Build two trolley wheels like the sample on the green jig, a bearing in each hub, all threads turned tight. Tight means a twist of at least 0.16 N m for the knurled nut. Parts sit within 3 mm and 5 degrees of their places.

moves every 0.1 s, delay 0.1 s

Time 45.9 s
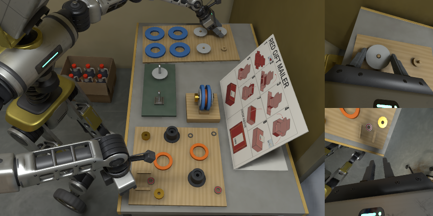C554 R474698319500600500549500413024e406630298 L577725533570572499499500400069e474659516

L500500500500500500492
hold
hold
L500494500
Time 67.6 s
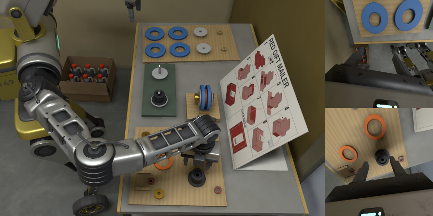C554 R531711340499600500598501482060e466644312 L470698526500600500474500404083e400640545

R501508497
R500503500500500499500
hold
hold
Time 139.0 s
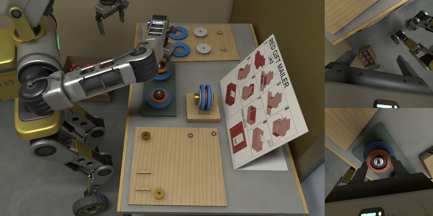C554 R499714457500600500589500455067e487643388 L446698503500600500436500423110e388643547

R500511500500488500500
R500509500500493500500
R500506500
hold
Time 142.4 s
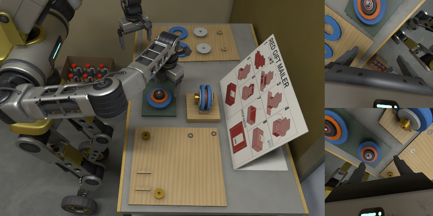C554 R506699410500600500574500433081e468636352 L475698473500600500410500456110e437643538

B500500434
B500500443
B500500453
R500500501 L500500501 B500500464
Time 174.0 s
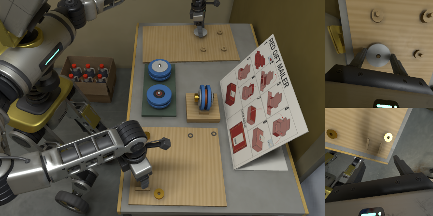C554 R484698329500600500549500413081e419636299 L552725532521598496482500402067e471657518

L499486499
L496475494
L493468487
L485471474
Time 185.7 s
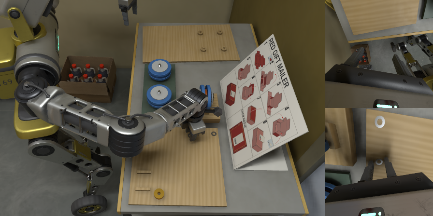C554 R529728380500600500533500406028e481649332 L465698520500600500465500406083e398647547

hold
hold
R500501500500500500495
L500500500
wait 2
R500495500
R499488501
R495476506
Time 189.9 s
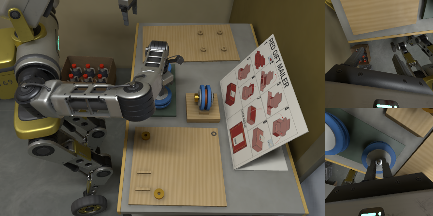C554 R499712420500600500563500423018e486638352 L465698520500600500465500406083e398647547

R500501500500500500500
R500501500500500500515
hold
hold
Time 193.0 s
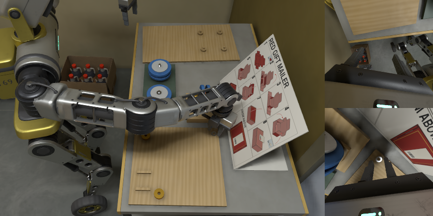C554 R551724382500600500581500442030e487655352 L465698520500600500465500406083e398647547

R500508500
R500510500
R500508501
R500506500
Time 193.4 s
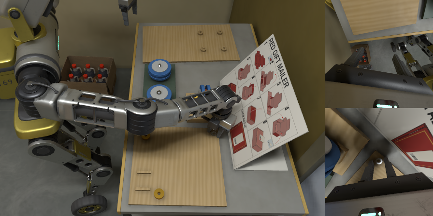C554 R551728382500600500581500442030e488656353 L465698520500600500465500406083e398647547

hold
hold
R500502500500500500485
hold
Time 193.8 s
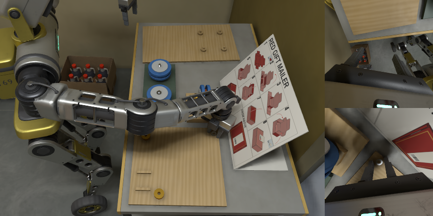C554 R551728382500600500581500442030e488657353 L465698520500600500465500406083e398647547

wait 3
R500501500500500500494
hold
hold
R500495500
R500487500
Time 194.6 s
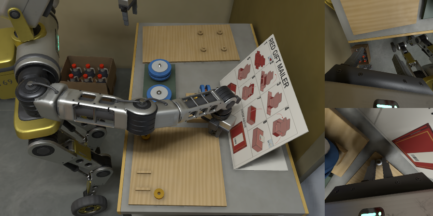C554 R551728382500600500581500442019e488657353 L465698520500600500465500406083e398647547

R498473502
R493463506e497475491
R485459512
R476461519
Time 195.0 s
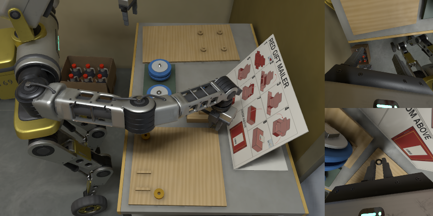C554 R549716384501600500581500442019e487651350 L465698520500600500465500406083e398647547

R468470526
R462480531
R460489533
R459494534
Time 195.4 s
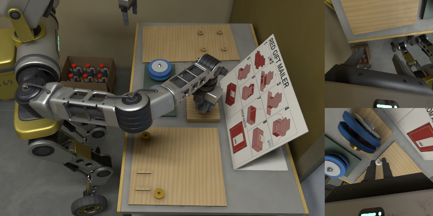C554 R535704396501600500581499442019e485641345 L465698520500600500465500406083e398647547

R459498535
R460500536
R462501539
R465501541
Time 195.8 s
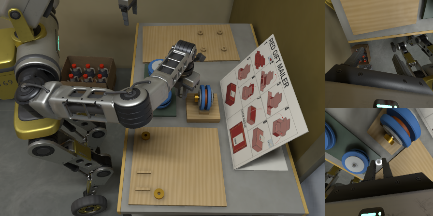C554 R517704411500600500581500442019e485638346 L465698520500600500465500406083e398647547

R469501544
R473501547e505496537
R478501548e503495541
R482502547
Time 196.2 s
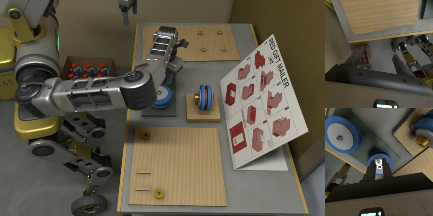C554 R505704430500600500581500442019e487637359 L465698520500600500465500406083e398647547

R486502543
R490501537
R493501529
R494501523
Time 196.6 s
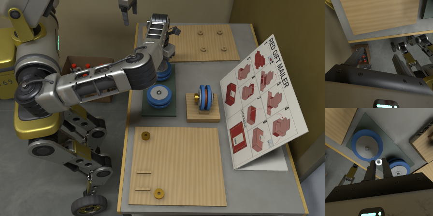C554 R499705447500600500581500442019e486637376 L465698520500600500465500406083e398647547

R495500516
R497500511
R499500507
R499501504
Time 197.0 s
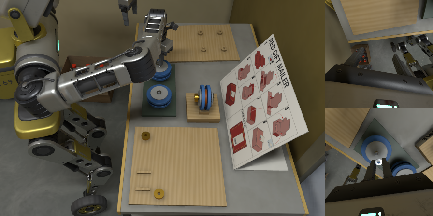C554 R497705454500600500581500442019e485638383 L465698520500600500465500406083e398647547

hold
hold
R500500500
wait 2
R502501502
R503502505
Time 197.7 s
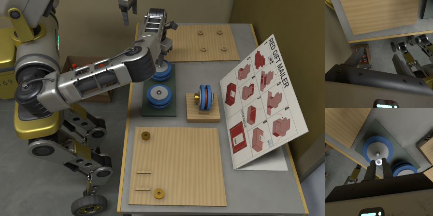C554 R497705455500600500581500442019e485638384 L465698520500600500465500406083e398647547

R504505507
R505507508
R504508505
R501507502500499500500
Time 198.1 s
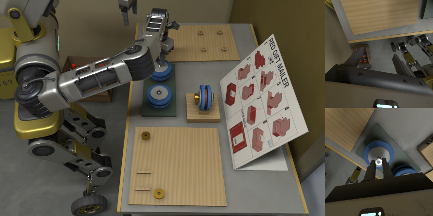C554 R499707458500600500581500442019e485640387 L465698520500600500465500406083e398647547

R500506500500493500500
R500506500500487500500
R500506500500484500500
R500506500500483500500
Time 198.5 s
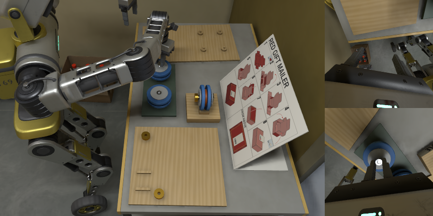C554 R499710458500600500588500453019e485642388 L465698520500600500465500406083e398647547

R500506500500484500500
R500505500501487500500
R500503500501493500500
R500501500500498500500
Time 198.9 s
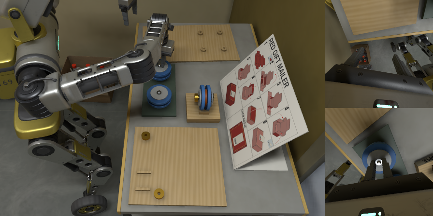C554 R499712458500600500596500472019e485644388 L465698520500600500465500406083e398647547

hold
hold
R500500500500500500527
hold
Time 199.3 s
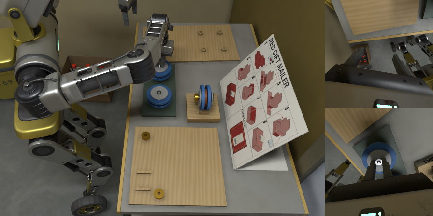C554 R499712458500600500596500473019e485644388 L465698520500600500465500406083e398647547

hold
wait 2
R500494500
R500487497500499500500
R498483485500493500500
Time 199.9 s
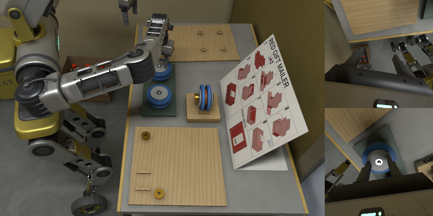C554 R499712458500600500596500473046e485644388 L465698520500600500465500406083e398647547

R495484470500486500500
R494488458500483500500
R493495452500482500500
R492500450500481500500
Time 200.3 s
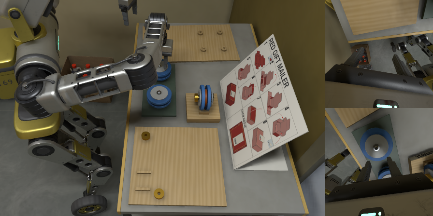C554 R497705446500600500599500489046e487639376 L465698520500600500465500406083e398647547

R491502449500480500500e497496450
R492503449499481500500
R492504449499481501500
R492505450499481501500
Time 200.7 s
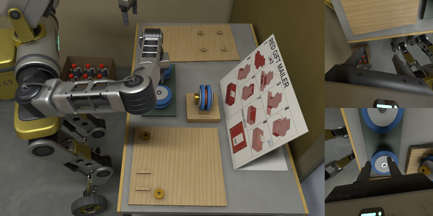C554 R494706425501600501598499518046e486638354 L465698520500600500465500406083e398647547

R492505450499481500500
R492506450500481500500
R492507450500481501500
R492510451499481501500e474508456
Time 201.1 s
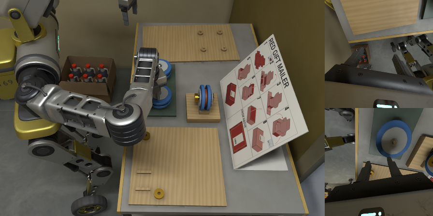C554 R491708403501600501589499545046e479640332 L465698520500600500465500406083e398647547

R492514454499482500500e472508460
R494519461500483500500
R495523468499484500500
R497522480499488500500
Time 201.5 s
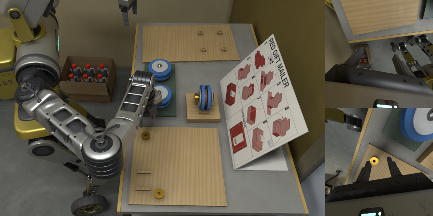C554 R487714384500600501574499567046e468645315 L465698520500600500465500406083e398647547

R499517491500493500500
R500509498500497500500
hold
hold
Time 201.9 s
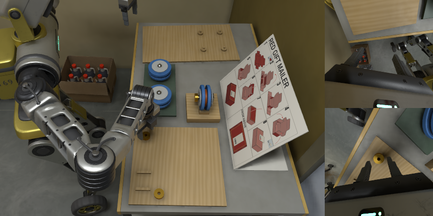C554 R487721378500600501565500576046e465648311 L465698520500600500465500406083e398647547

hold
R500501500500505500500
R500504500500509500500
R500506500500512500500
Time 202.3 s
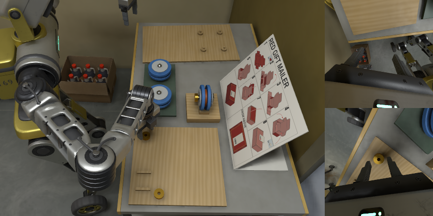C554 R487721378500600500569500573046e465648312 L465698520500600500465500406083e398647547

R500507500500512500500
R500509500500508500500
R500511500
R500509500
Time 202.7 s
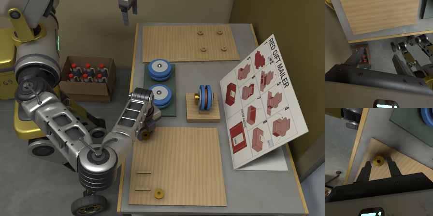C554 R487725378500600500578500563046e465650312 L465698520500600500465500406083e398647547

R500506500
R500503500
hold
hold
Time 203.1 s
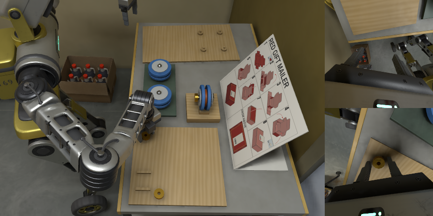C554 R487727378500600500578500563046e466651312 L465698520500600500465500406083e398647547

R500500500500500500483
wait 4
R500500500500500500495
hold
hold
R500494500500499500500
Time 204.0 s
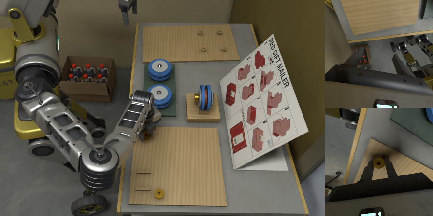C554 R487727378500600500578500563033e466651312 L465698520500600500465500406083e398647547

R500486501500498500500
R502475506500492500500
R505468513500486500500e507483509
R510470523500482500500e516482519
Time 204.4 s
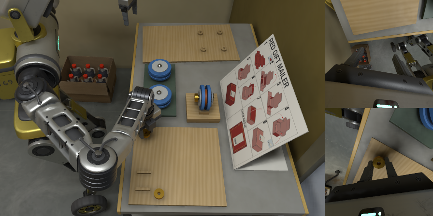C554 R487721379500600501574500567033e466649312 L465698520500600500465500406083e398647547

R513475531500481500500
R515482536500481500500
R517487538500482500500
R517490539500482500500
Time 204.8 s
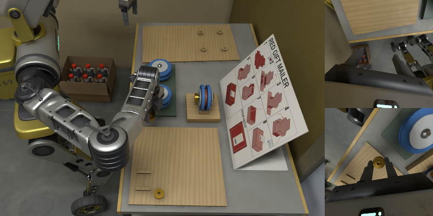C554 R492710391500600500554500584033e474643323 L465698520500600500465500406083e398647547

R516491539500482500500
R515492537500482500500
R514493533500484500500
R512493527501487499500
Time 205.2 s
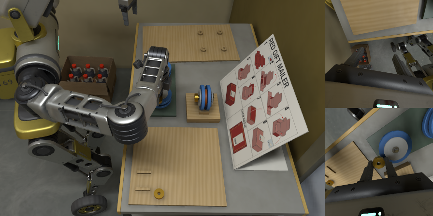C554 R499707408499600500529501596033e482641339 L465698520500600500465500406083e398647547

R509495521501490499500
R507496515500493500500
R505498511500495500500
R503498507500497500500
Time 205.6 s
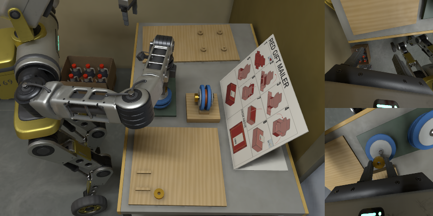C554 R503704418500600500513500599033e485640348 L465698520500600500465500406083e398647547

R502499504500498500500
hold
hold
hold
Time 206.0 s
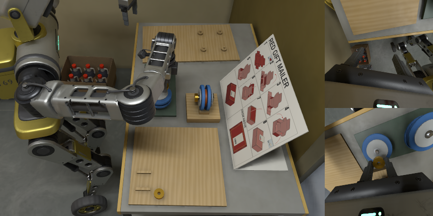C554 R504704420500600500510500600033e486640351 L465698520500600500465500406083e398647547

R497500500
R494501500
R490503500e499497498
R488505500
R490507501
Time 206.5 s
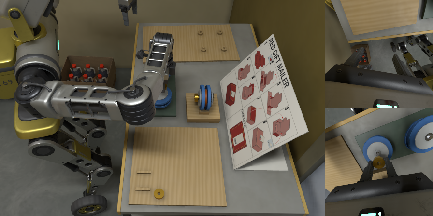C554 R502705420500600500510500600033e486640350 L465698520500600500465500406083e398647547

R495507501
R498507500
R500507500
R500506500
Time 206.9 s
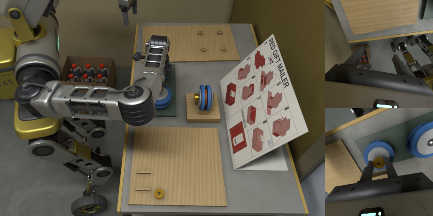C554 R499708420500600500510500600033e486641350 L465698520500600500465500406083e398647547

R500504500
R500502500
hold
hold
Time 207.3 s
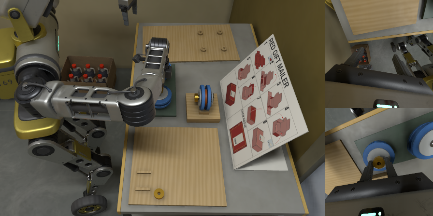C554 R499709420500600500510500600033e486642350 L465698520500600500465500406083e398647547

R500501500500522500500
R500501500500545500500
R500501500500555500500e499494500
R500501500500555500500
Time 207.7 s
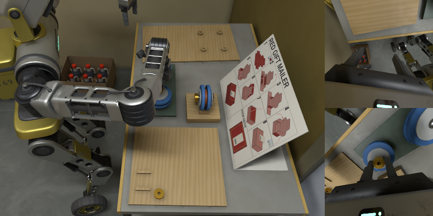C554 R499709420500600500550500587033e486641350 L465698520500600500465500406083e398647547

R500501500500555500500
R500501500500555500500
R500501500500556500500
R500501500500556500500e499494502
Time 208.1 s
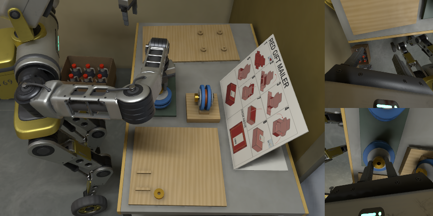C554 R499709420500600500597500524033e486639350 L465698520500600500465500406083e398647547

R501501500500555500500
R501501500500555500500
R501501500500555500500
R501501500500555500500e499493503
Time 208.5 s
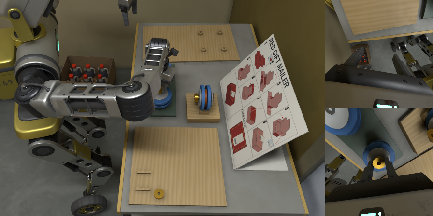C554 R499709420500600500584500445033e485637351 L465698520500600500465500406083e398647547

R501501500500555500500
R501501500500556500500
R501501500500556500500
R501501500500555500500
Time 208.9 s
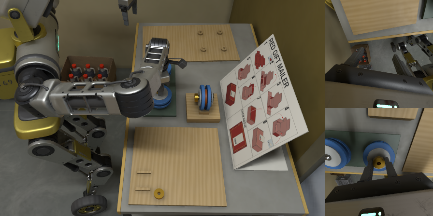C554 R499709420500600500518500402033e485635352 L465698520500600500465500406083e398647547

R501501500500555500500e499493505
R501502500500555500500
R501501500500555500500
R500501500500555500500
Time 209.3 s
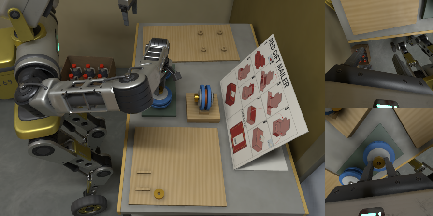C554 R499709420500600500441500419033e485632353 L465698520500600500465500406083e398647547

R500501500500556500500
R501501500500552500500e498491505
R501501500500533500500
hold
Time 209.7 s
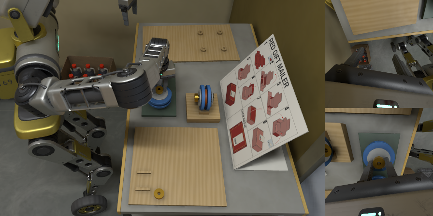C554 R499709420500600500402500482033e484629354 L465698520500600500465500406083e398647547

hold
hold
R500502500500500500511
hold
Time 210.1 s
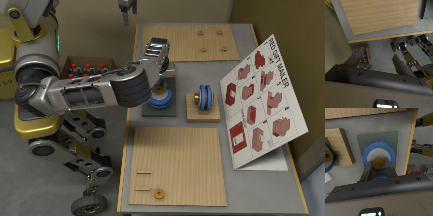C554 R499710420500600500401500487038e484628354 L465698520500600500465500406083e398647547

hold
R500499500
R500499500500487500500
R500500500500466500500
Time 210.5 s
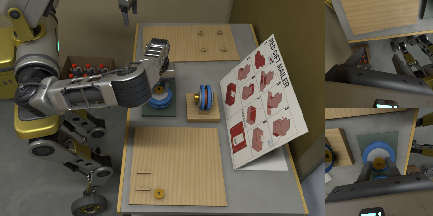C554 R499710420500600500401500485044e484629355 L465698520500600500465500406083e398647547

R500500500500450500500
R501500500500445499500
R500500500500444499500
R500500500500444500500
